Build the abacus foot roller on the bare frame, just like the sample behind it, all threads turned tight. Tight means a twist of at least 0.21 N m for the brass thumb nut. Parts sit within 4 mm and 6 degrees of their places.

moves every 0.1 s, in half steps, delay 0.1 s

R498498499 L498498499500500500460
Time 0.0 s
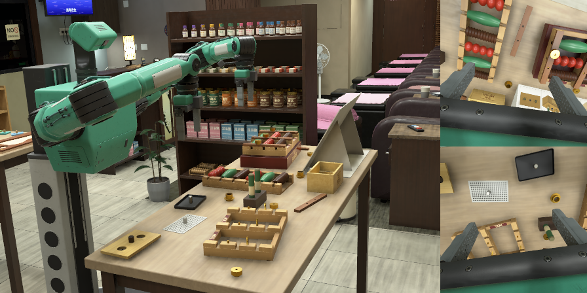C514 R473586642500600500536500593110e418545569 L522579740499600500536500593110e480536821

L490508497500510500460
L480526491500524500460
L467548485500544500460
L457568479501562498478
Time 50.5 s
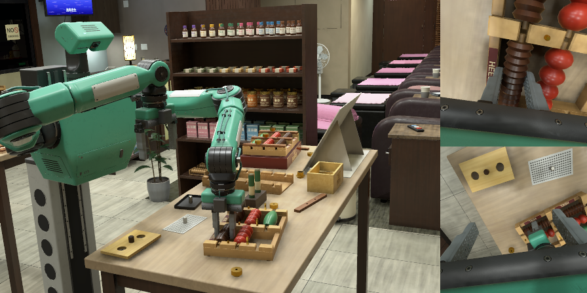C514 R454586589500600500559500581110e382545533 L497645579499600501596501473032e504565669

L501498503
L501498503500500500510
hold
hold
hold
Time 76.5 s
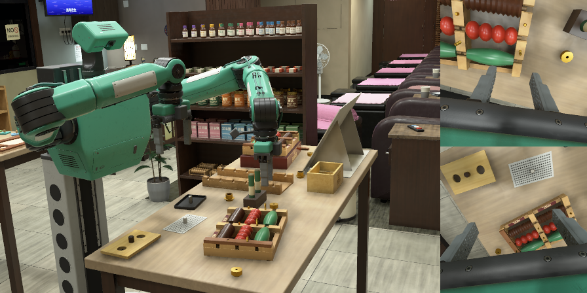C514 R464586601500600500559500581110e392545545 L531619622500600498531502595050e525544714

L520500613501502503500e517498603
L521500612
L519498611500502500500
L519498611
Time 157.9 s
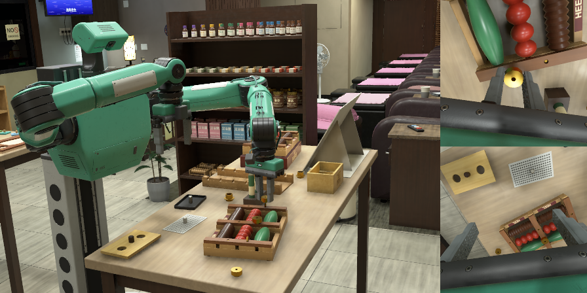C514 R464586601500600500559500581110e392544546 L528635619500600500424500565026e528563710

L499510502
L499508502
L499508502
L499506502e498500495
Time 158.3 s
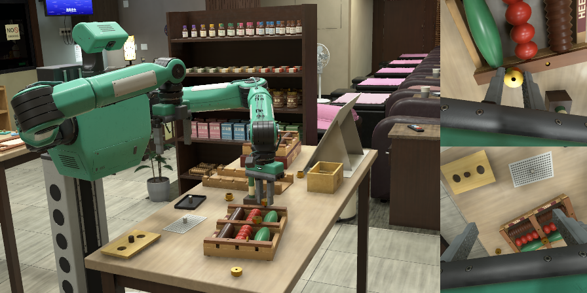C514 R464586601500600500559500581110e392544546 L528637619500600500424500565026e528565710

L499502502
hold
hold
R511512483500506500460
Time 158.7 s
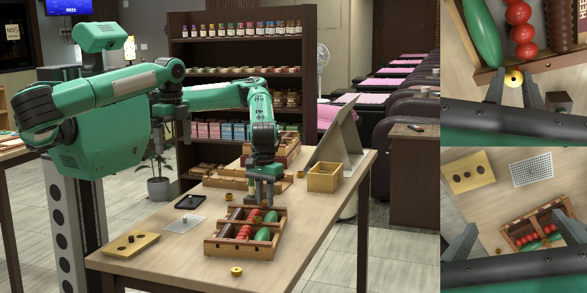C514 R464586601500600500559500581110e392544546 L528637619500600500424500565025e528564710

R522526464500512500460
R534540441500518500460
R545548426500522500468
R548554419500524500500
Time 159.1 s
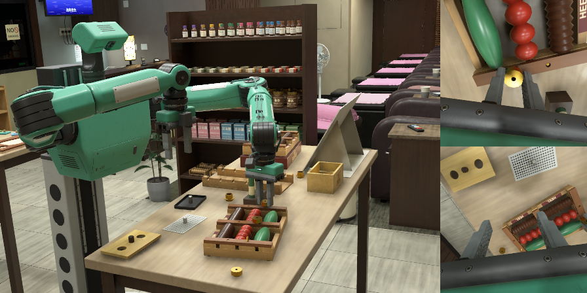C514 R469592592500600500567500575047e391549544 L528637619500600500424500565025e528564710

R551556419498524499500 L499502502
R551558419498526499500e514530499
R551556419499526497500e520528502
R551556419499524497500e523528503
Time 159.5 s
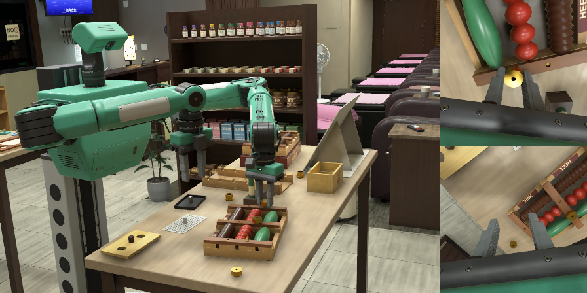C514 R480605574499600500579501561044e394556543 L528637619500600501424500565025e528564710

R551556419500524500500
R552556417498526499500
R552556417498526499500
R551556419499526497500
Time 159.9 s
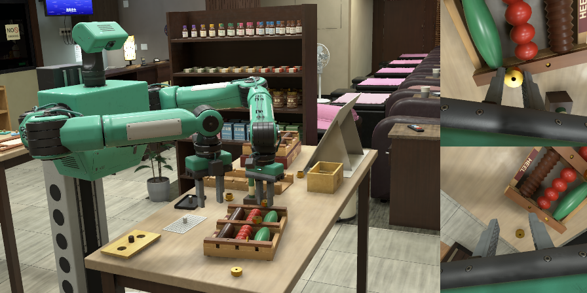C514 R491617556499600500589501545044e400562545 L528637619500600501424500565025e528564710

R550558420499526497500
R545570429498524499500
R537578445498524499500
R523572467499520497500
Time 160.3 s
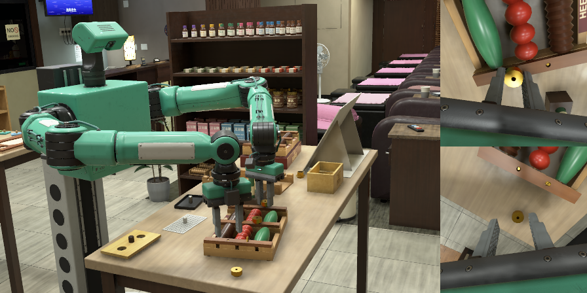C514 R500631540499600500596501529044e409571549 L528637619500600501424500565025e528564710

R510556485499514497500
R503532495498508499500
hold
R501498503
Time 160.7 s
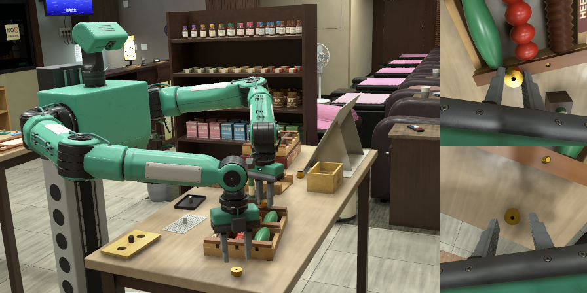C514 R503642536500600500598500519044e411575550 L528637619500600501424500565025e528563710

hold
hold
hold
R498496504
hold
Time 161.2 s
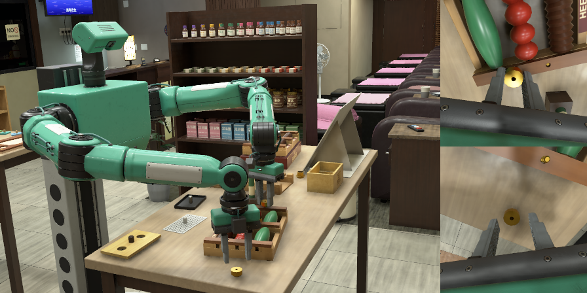C514 R503641536500600500598500519044e411575550 L528637619500600500424500565025e528564710

R498496504
hold
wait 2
R496506495
R494516490
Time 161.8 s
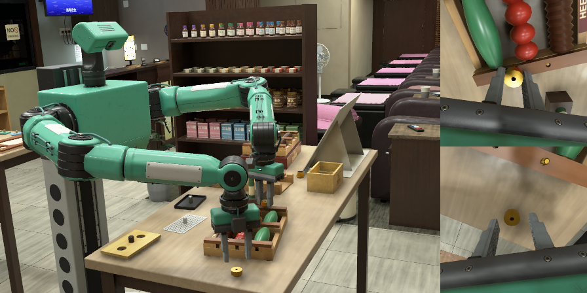C514 R503642536500600500598500519044e411575550 L528637619500600500424500565025e528564710

R494528490500498500500
R496532495
R497530501
R499520502
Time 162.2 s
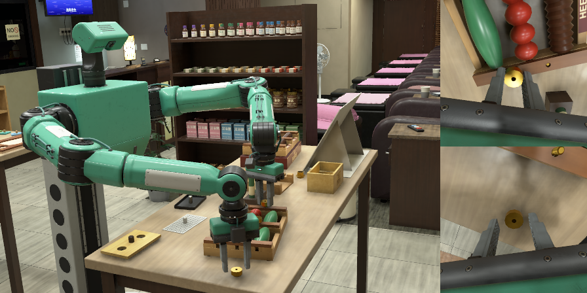C514 R502648535500600500598500520044e411578550 L528637619500600501424500565025e528564710

R499510502
hold
hold
hold
R499498502500500500460
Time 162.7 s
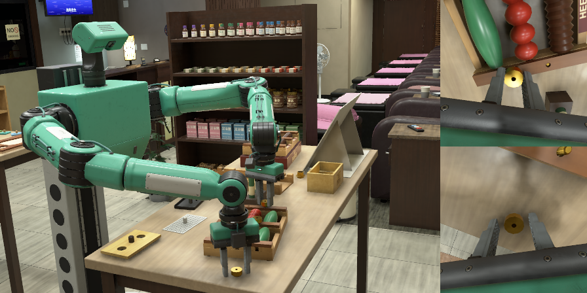C514 R502650535500600500598500520044e411579550 L528637619500600500424500565025e528564710

R499498502500500500460
R499498502500500500463
hold
R499488502500498500500
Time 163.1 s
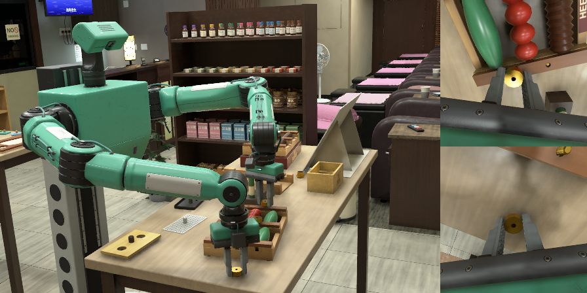C514 R502650535500600500598500520026e411579551 L528637619500600500424500565025e528564710

R499470502498492499500
R500452504498484499500
R502442508500474500500
R505442516500468500500
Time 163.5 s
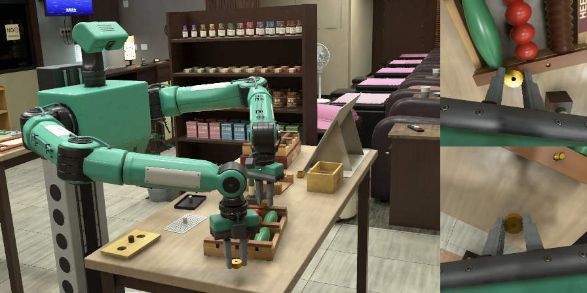C514 R502641535500600499595500532026e411575550 L528637619500600500424500565025e528564710

R511444526500466500500
R517452536500466500500
R521464545500466500500
R525478550500466500500e531484522
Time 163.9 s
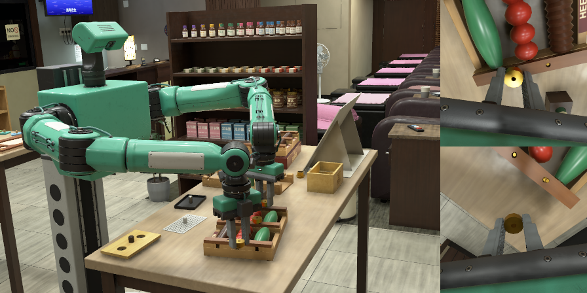C514 R506632542500600500584500554026e413571551 L528637619500600500424500565025e528564710

R526488553500466500500e535490524
R524494552500468500500
R521498545500472500500
R516500534500480500500
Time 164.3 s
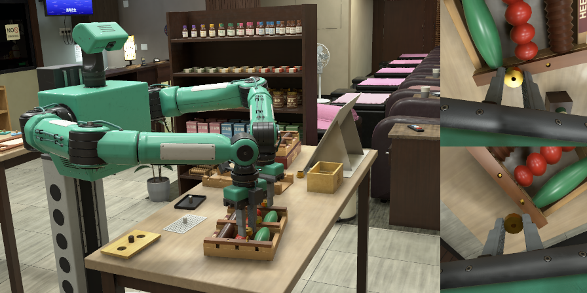C514 R511630553500600500569500572026e418569555 L528637619500600500424500565025e528564710

R507498517
hold
hold
hold
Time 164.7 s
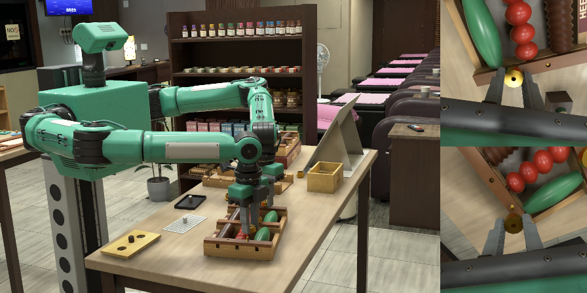C514 R512631555500600500566500575026e419569556 L528637619500600500424500565025e528564710

hold
hold
R497500501
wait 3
R497500501
R495502504
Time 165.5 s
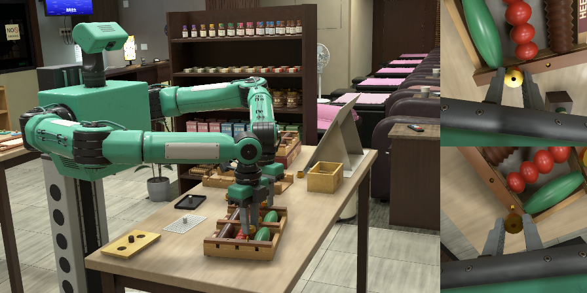C514 R512631554500600500566500575026e419569556 L528637619500600500424500565025e528564710

R492504507
R491506509
R492506507
R493506508
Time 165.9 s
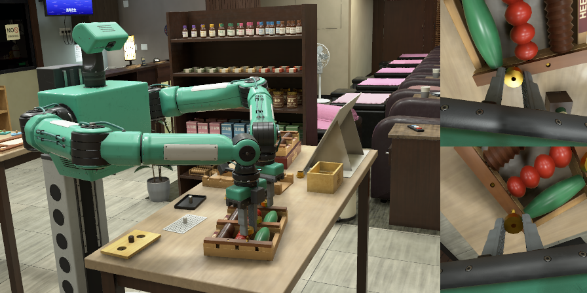C514 R511632556500600500566500575026e418570555 L528637619500600500424500565025e528564710

R494506506
R496508503
R497510501
R497510501
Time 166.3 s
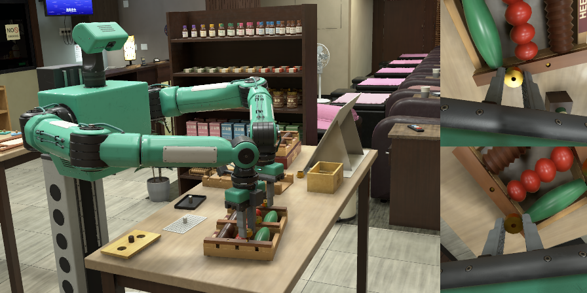C514 R510635556500600500566500575026e418571555 L528637619500600500424500565025e528564710

R497510501500498500500
R499510502
R499510502
hold
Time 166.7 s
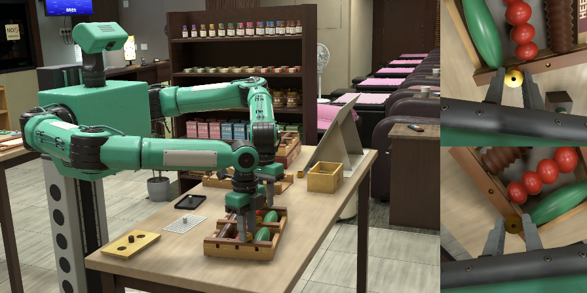C514 R510637556500600500566500575025e418572555 L528637619500600500424500565025e528564710

hold
R498504499500546500500 L499502502500546500500
R498504499500590500500 L499502502500592500500e500510496
R498504499500610500500 L499502502500612500500
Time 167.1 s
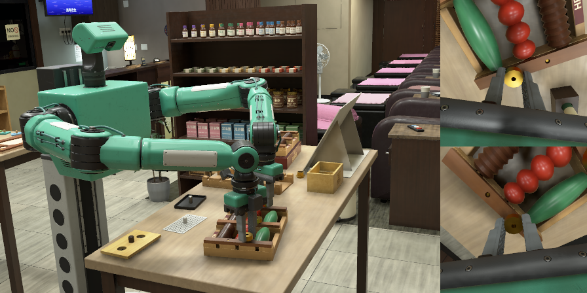C514 R510637557500600500586500552025e418572555 L528637619500600500449500586025e528565710

R498504499502610501500 L499502502500614500500
R498504499502610501500 L499502502500614500500e500512496
R498504499500612500500 L499502502501616498500
R498504499499612502500 L499502502501616498500
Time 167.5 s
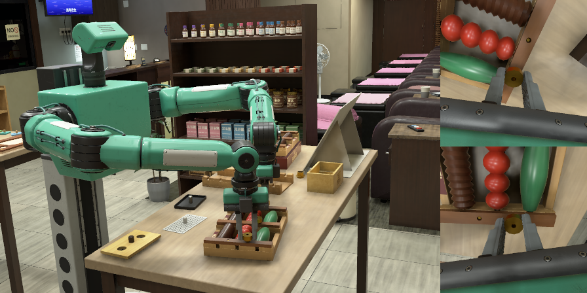C514 R511637557500600500597500474025e418572555 L528637619500600500529500596025e528566710

R498504499501612503500 L498502504500614500500e500508496
R497504501500612500500 L498502504500614500500
R497504501500612500500 L498502504501614498500
R497504501502612501500 L498502504501614498500e499510493
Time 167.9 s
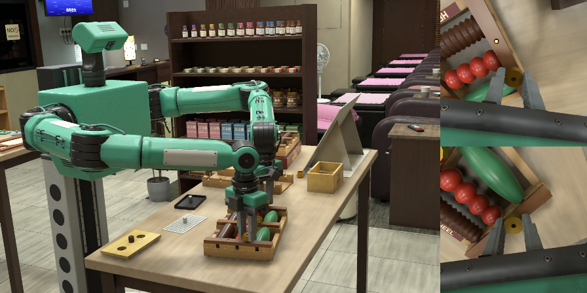C514 R511637556500600500548500412025e418571555 L528637619500600500590500543025e528568710

R497504501500612500500 L498502504501614498500
R497504501500610500500 L498502504501616498500
R497504501502610501500e508496507 L498502504501616498500e500508496
R497504501502612501500 L501502503501614498500
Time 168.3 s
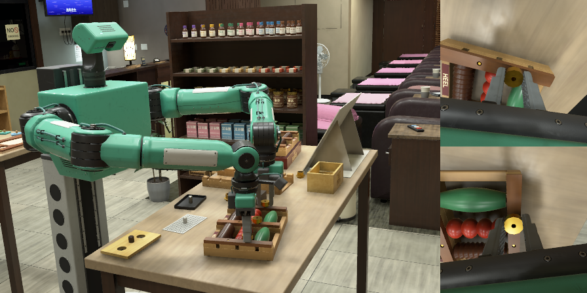C514 R511637556500600500470500405025e418570555 L528637619500600500593501462025e528569710

R497504501500612500500 L501502503501614498500e499506497
R497504501502612501500 L501502503500614500500
R497504501502612501500 L501502503500614500500e499504497
R497504501500610500500 L501502503499614497500
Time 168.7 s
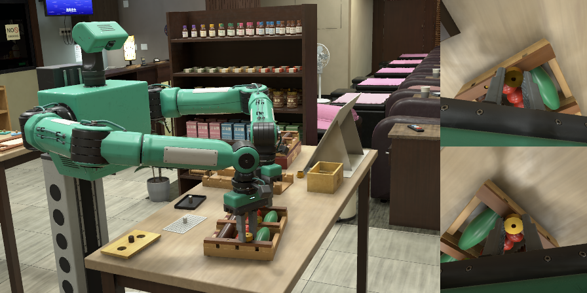C514 R511637556500600500410500456025e418569555 L528637619499600501535501406025e528570710

R497504501500610500500 L501502503498614499500
R497504501502612501500 L501502503500614500500e499506497
R497504501502612501500 L501502503500616500500
R497504501500612500500 L501502503500616500500
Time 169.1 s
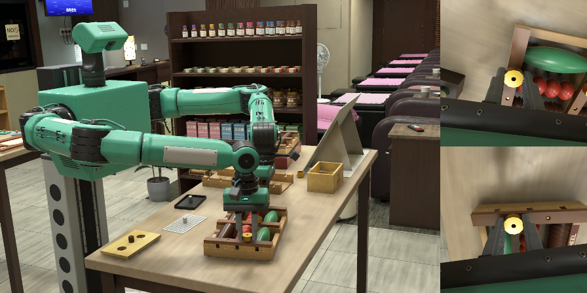C514 R511637556500600500406500534025e418568555 L528637619500600501454501411025e528570710

R497504501500610500500 L501502503500614500500e499506497
R497504501502612501500 L501502503500614500500
R497504501502604501500e508492507 L499502502500606500500
R499504502502566501500 L499502502500568500500
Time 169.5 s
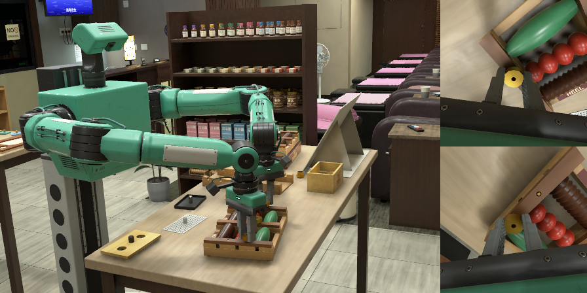C514 R510637556500600500458500591025e419566556 L528638619500600501404500472025e528571711

R499504502500526500500
L499502502500506500500
hold
hold
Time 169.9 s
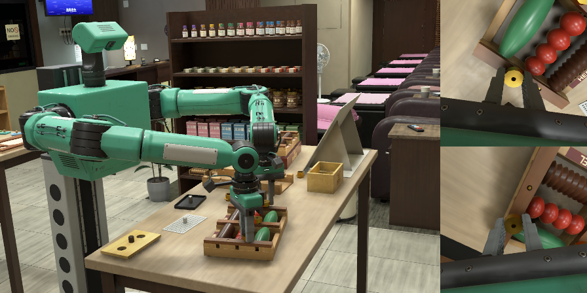C514 R510637556500600499468501595025e419565556 L528638619500600501401500484025e528571711

R499498502 L499498502
hold
hold
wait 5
R499498502500494500510 L499498502500492500510
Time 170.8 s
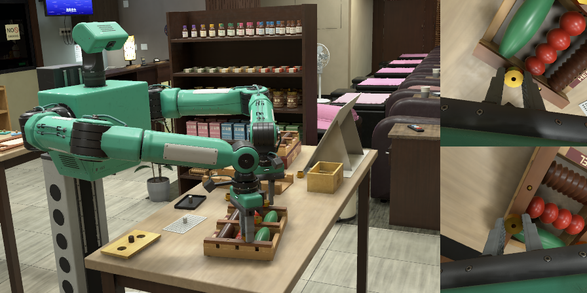C514 R510637556500600499468500595025e419565556 L528638619500600501401500484025e528571711

R497500501500456500509 L499500502500456500509
R497502501500416500500 L499502502500416500500
R497504501500398500500 L499502502500398500500e498500495
R499500502500394500500 L497500501500394500500
